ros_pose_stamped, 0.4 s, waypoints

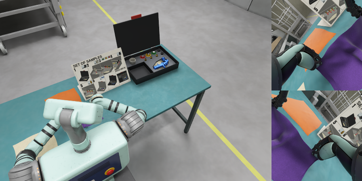R 484 -176 52, 0 1 -100, 100 4 0, 0, tips 13 36 103, 18 46 105, 3 44 103. L 491 10 53, 0 0 -100, -99 12 0, 0, tips 14 -35 103, 18 -47 105, 3 -47 104. Base. Camera -386 -8 1180, 57 -35 -75, -52 -85 0
right_pose: {position: {x: 0.4835, y: -0.1763, z: 0.0522}, orientation: {x: -0.693, y: -0.721, z: -0.002, w: 0.004}}
right_gripper: {position: 0.0000}
right_thumb: {thumb_x: 0.0130, thumb_y: 0.0362, thumb_z: 0.1027}
right_index: {index_x: 0.0182, index_y: 0.0462, index_z: 0.1048}
right_middle: {middle_x: 0.0031, middle_y: 0.0442, middle_z: 0.1034}
left_pose: {position: {x: 0.4914, y: 0.0102, z: 0.0528}, orientation: {x: -0.662, y: 0.750, z: -0.001, w: 0.002}}
left_gripper: {position: 0.0000}
left_thumb: {thumb_x: 0.0139, thumb_y: -0.0347, thumb_z: 0.1027}
left_index: {index_x: 0.0179, index_y: -0.0469, index_z: 0.1048}
left_middle: {middle_x: 0.0033, middle_y: -0.0467, middle_z: 0.1043}
base: {forward: 0.0000, left: 0.0000, turn_left: 0.000}

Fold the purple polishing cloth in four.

right_pose: {position: {x: 0.4942, y: -0.1585, z: 0.0957}, orientation: {x: -0.647, y: -0.762, z: 0.002, w: 0.005}}
right_thumb: {thumb_x: 0.0151, thumb_y: 0.0501, thumb_z: 0.0967}
right_index: {index_x: 0.0164, index_y: 0.0353, index_z: 0.0998}
right_middle: {middle_x: 0.0033, middle_y: 0.0418, middle_z: 0.1024}
left_pose: {position: {x: 0.4802, y: 0.0315, z: 0.0967}, orientation: {x: -0.704, y: 0.711, z: -0.002, w: 0.001}}
left_thumb: {thumb_x: 0.0145, thumb_y: -0.0476, thumb_z: 0.0974}
left_index: {index_x: 0.0172, index_y: -0.0347, index_z: 0.0999}
left_middle: {middle_x: 0.0033, middle_y: -0.0417, middle_z: 0.1023}
